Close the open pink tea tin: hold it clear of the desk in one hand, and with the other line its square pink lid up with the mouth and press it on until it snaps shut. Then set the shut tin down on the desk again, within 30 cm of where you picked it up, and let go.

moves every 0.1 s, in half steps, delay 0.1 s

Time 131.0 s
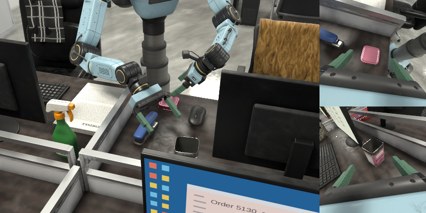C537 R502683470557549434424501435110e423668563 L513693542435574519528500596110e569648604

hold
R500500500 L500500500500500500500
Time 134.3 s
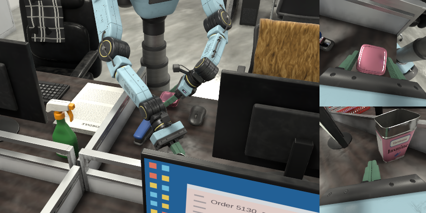C537 R517706451550549428418500443008e454657551 L506706543436574518527500596080e560653604

R464466512500498500540 L534408469500486500500
R459462498500496500540 L545412462502482500500
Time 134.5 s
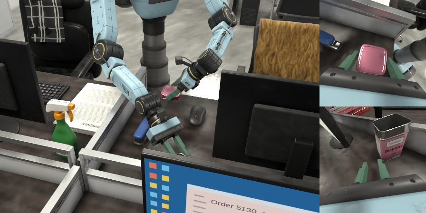C537 R513703453550549429418500442036e448661553 L509696541435575516524500597080e565650604

R459462484500494500540 L550414455502480500500
R461462474500492500540 L551416453500480500500
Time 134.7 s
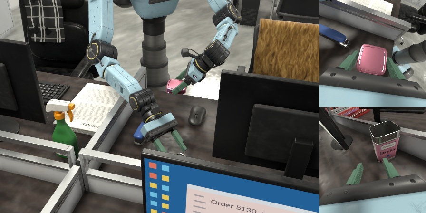C537 R509699452551549429419500441065e442662553 L514687537434575511517500599080e569646603

R466466473500492498500 L553416451500480500500
R468470478 L555416454500480500500
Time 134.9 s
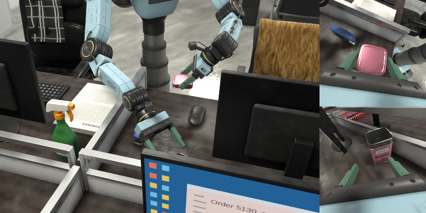C537 R505695449553549431421500439094e438659551 L520677531434575506509500600080e571642601

R476478482500496500500 L550420455500480500500
R483482485 L547426458500480500500
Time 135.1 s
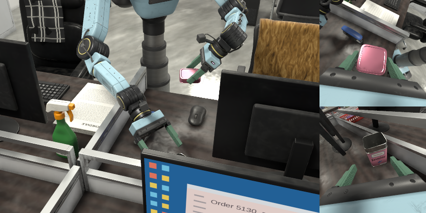C537 R502692447555548432422500438098e435656549 L526668527433575501502500600080e573637600

R490490491 L537440466500484500500
L527458476498490500500
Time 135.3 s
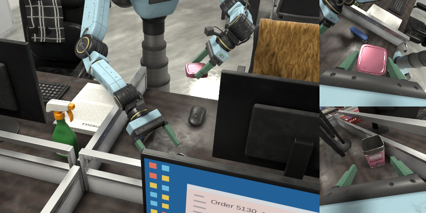C537 R500690445555548432422500437098e434654547 L531661522433574497494500600080e575631598

L512478486
L503494495500498500500
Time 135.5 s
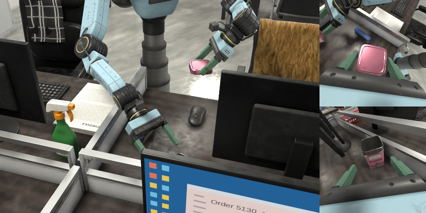C537 R500690445555548432422500437098e433654547 L533657520434574494492500600080e575628597

hold
hold
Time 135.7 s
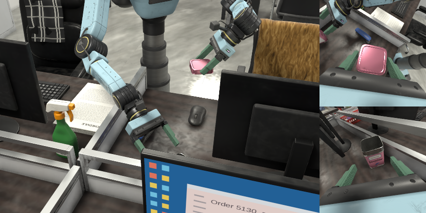C537 R500690445555548432422500437098e433654547 L533657520433574494491500600080e575627597

hold
Re492488492
R502502500e483476485
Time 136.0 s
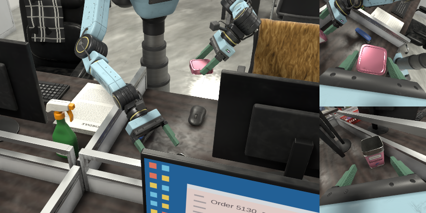C537 R500690445555548432422500437098e434654547 L533657520433574494491500600080e575627597

Re482470483
R500502502e485472484
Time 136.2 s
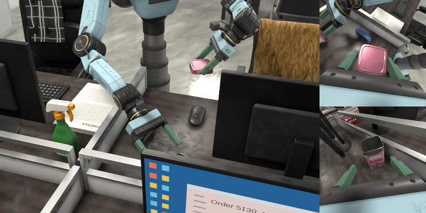C537 R500690445555548432422500437098e432651546 L533657520433574494491500600080e575627597

R498500501e487470484
R500502502502498500500e489470485
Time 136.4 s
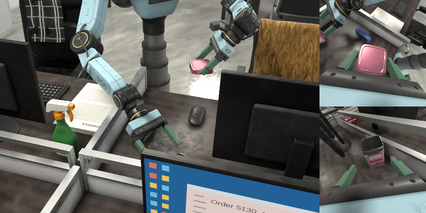C537 R500690445555548432422500437098e430648544 L533657520433574494491500600080e575627597

Re491472485
Re493472486
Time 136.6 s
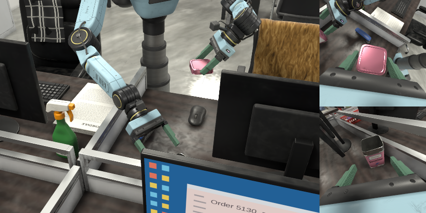C537 R500690445555548432422500437098e429645542 L533657520433574494491500600080e575627597

R498500500e497472487
Re499472487
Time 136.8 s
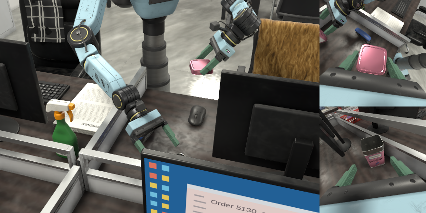C537 R500690445555549432423500437098e429642541 L533657520433574494491500600080e575627597

Re499472487
Re500478492
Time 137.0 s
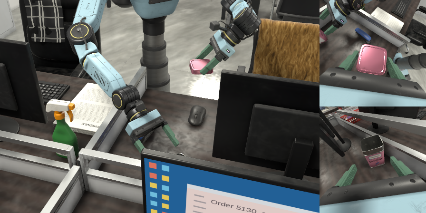C537 R500690445556548432423500437098e428639539 L533657520433574494491500600080e575627597

R500500502
hold
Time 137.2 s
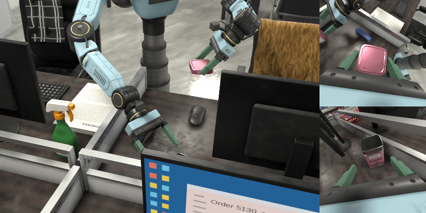C537 R500690445556548432423500437098e428637538 L533657520433574494491500600080e575627597

hold
hold
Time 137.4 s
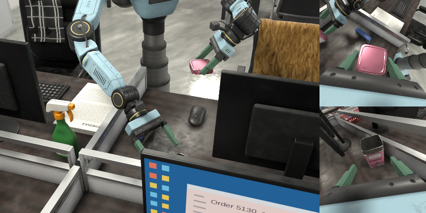C537 R500690445556549432423500437098e428637538 L533657520433574494491500600080e575627597

hold
L500498500
Re496502499 Le504502499
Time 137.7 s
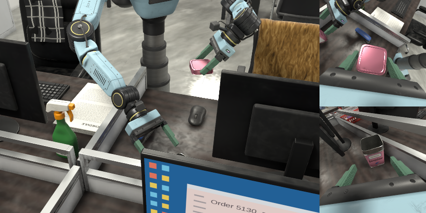C537 R500690445556549432423500437098e428637538 L533657520433574494491500600080e575627597

Re492508498 Le504506499
R500498500e488514499 L502500500e504510499
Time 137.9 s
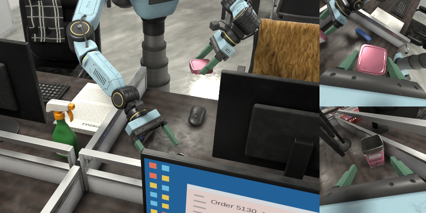C537 R500690445556548432423500437098e428637538 L533657520434574494491500600080e575627597

Re488516499 Le503512497
Re488518499 Le501514496
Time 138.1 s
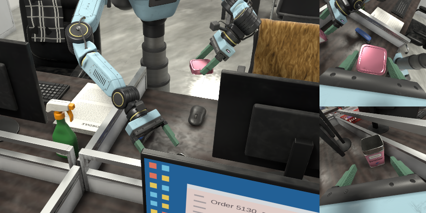C537 R500690445556549432423500437098e427638538 L533657520434574494491500600080e575628597

Re486520497 Le501516496
Re486520497 Le501518496
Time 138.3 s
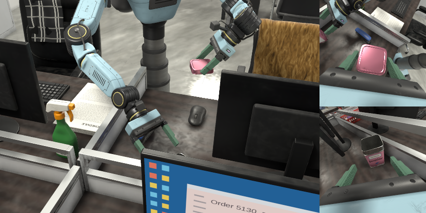C537 R500690445556549433423500437098e426640538 L533656520434574494491500600080e576630596

Re486522497 L500498498e499518496
Re486522497 Le499516496
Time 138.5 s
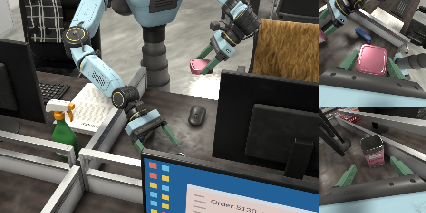C537 R500690445555549432423500437098e424643538 L533656520433574494491500600080e576632596

Re488524497 Le499518496
Re488522497 Le499518496
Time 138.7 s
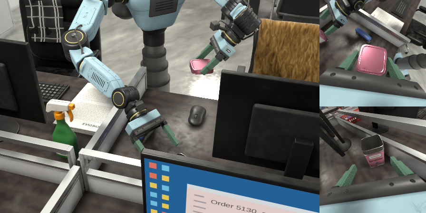C537 R500690445555549432423500437098e423645537 L533656520434575494491500600080e576634595

Re490524498 Le497518495
Re490524498 Le497516495
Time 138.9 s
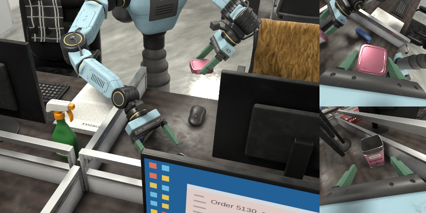C537 R500690445556548432423500437098e421647537 L533656520434574494491500600080e575636595

Re492524498 Le497514495
Re494522499 L500502500e497516495
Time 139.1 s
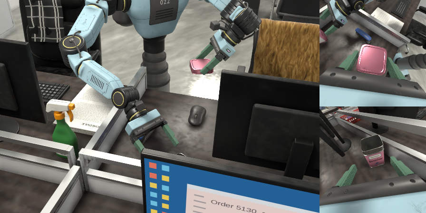C537 R500690445556548432423500437098e420650537 L533656520433574494491500600080e575637594

R500500498e495520497 Le495514497
R500502500e495522497 Le493512496
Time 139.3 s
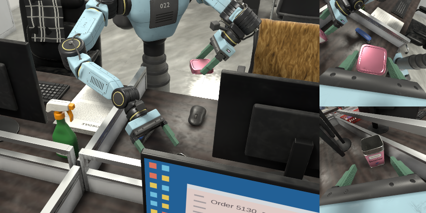C537 R500690445556548432423500437098e419653537 L533656520434574494491500600080e574639594

R500502500e494520499 Le493510496
Re496516499 Le494508499
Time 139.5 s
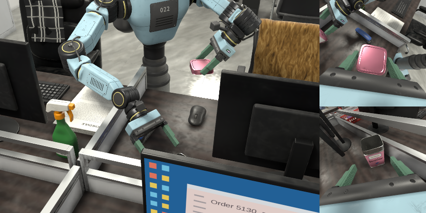C537 R500690445556548432423500437098e419655536 L533657520434574494491500600080e574640594

Re498512500 L500500500e496506499
Re498510500 Le496506499
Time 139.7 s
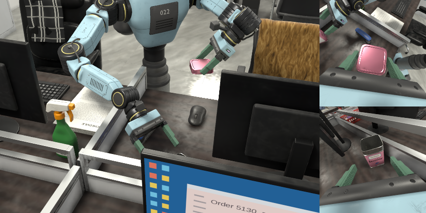C537 R500690445556548432423500437098e418657536 L533656520434574494491500600080e573641593

R500502500 L500502500
hold
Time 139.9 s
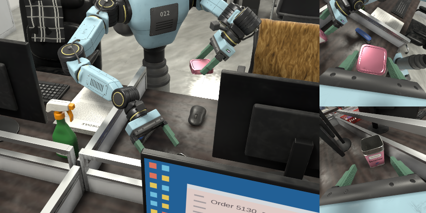C537 R500690445556548432423501437098e418658536 L533657520434574494491500600080e573642593

hold
hold
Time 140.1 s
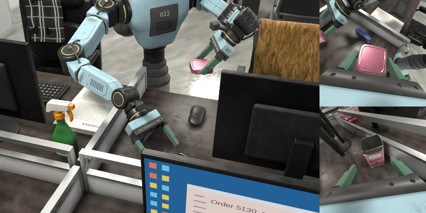C537 R500690445556548432423501437098e418658536 L533656520434574494491500600080e572642593

hold
hold
R510510486
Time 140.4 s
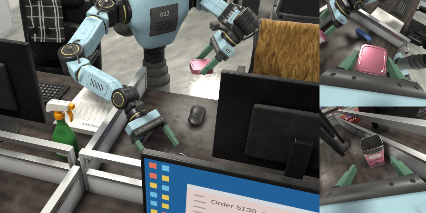C537 R500690445556548432423501437098e418658536 L533657520434574494491500600080e572642593

R521520472
R535530459
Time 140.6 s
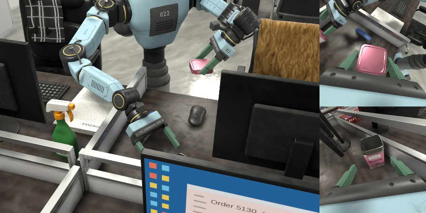C537 R501692443556548433423501437098e420658536 L533657520434575494491500600080e573642593

R539534450
R537534451
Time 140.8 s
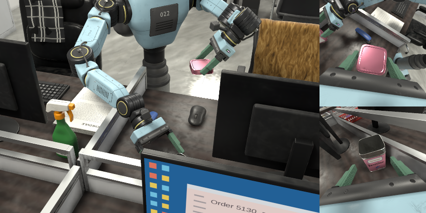C537 R505695438556549433423501436098e427659534 L533657520434575494491500600080e573642593

R531528456498500501500
R525520465 L500500500
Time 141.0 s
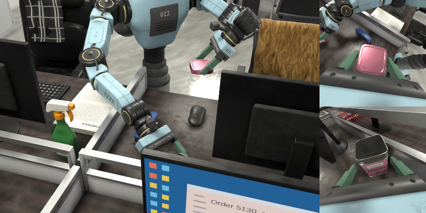C537 R509698433556549433423501436098e437661534 L533657520434575494491500600080e572642593

R520516476
R511512488
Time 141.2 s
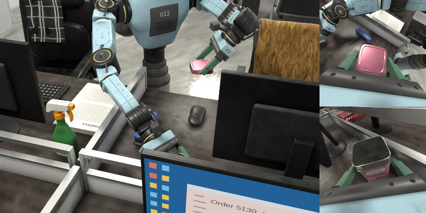C537 R511700430556548433423500436098e448663534 L533657520434574494491500600080e572642593

hold
R499502498
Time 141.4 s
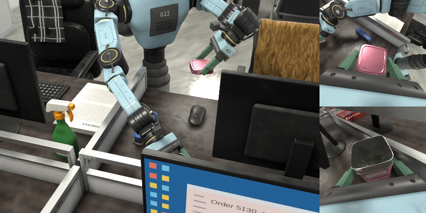C537 R513702430556549433423500436098e455663535 L533657520434574494491500600080e572642593

R499500498500502500460
R502500500500500500460
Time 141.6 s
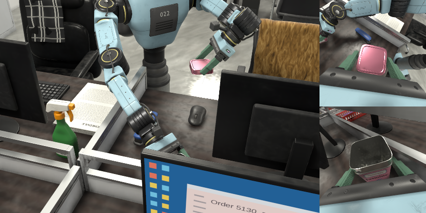C537 R512702429556549432423500436097e456663535 L533657520434574494491500600080e572642593

R500500500500500500460
R500500500500500500460 L500500500
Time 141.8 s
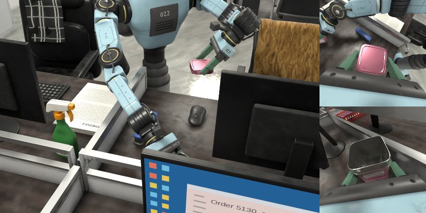C537 R512702429555549432423500436075e456663535 L533657520434574494491500600080e572642593

R500502500500500500490
R500502500500500500490
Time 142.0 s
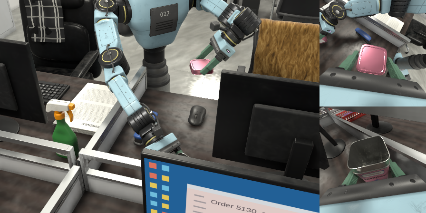C537 R512702429555548432423500437074e456662535 L533657520434574494491500600080e572642593

R500502500500500500490
hold
hold
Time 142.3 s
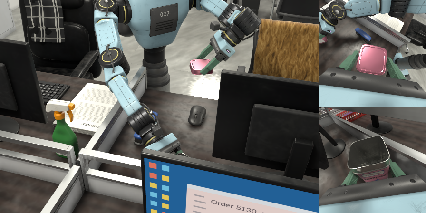C537 R512702429555548432423500436074e456662535 L533657520434574494491500600080e572642593

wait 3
R494482507
R487466519
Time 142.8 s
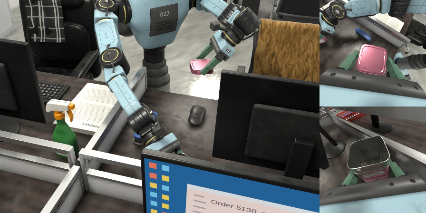C537 R512702429556548432423500436074e456662535 L533657520434574494491500600080e572642593

R482450541500494498500
R485446560500488498500
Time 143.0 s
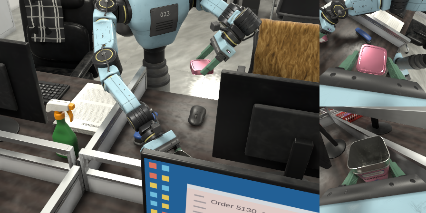C537 R511698431555549432423499437074e447661534 L533657520433574494491500600080e572642593

R490454580500478500500
R501466597500470500500
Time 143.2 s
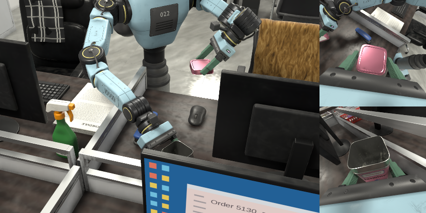C537 R509693437558549434425500434074e434658533 L533657520433574494491500600080e573642593

R507476605500466498500
R511480604500464498500
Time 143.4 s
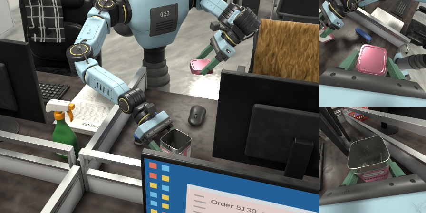C537 R509689447564549441432500426074e424657534 L533657520433574494491500600080e572642593

R511480604500464498500
R511480606500464500500
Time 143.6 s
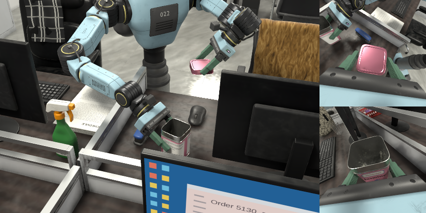C537 R510688458571549449442500418074e417657536 L533657520433574494491500600080e572642593

R511480606500464500500
R509480603500464498500
